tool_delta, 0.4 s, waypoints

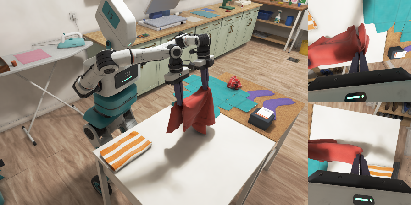R 152 629 874, 19 96 -19, -71 0 -70, 4. L 311 630 1031, 19 96 -20, 71 0 70, 4. Base. Camera 1099, 2 59 81, 100 -3 0

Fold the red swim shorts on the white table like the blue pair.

R522502492499507500501 L478499491500493500496 B500500500
